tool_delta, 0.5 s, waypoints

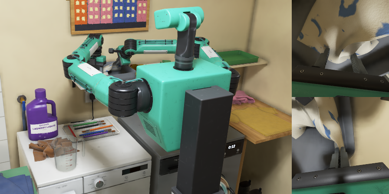R -139 599 1995, -38 64 66, -31 -77 57, 3. L -256 653 1894, 0 100 1, 96 0 -28, 57. Base. Camera 991, 2 38 93, 100 -5 0

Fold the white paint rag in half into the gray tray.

R501500501499500500497 L500500504500500500495 B500500500
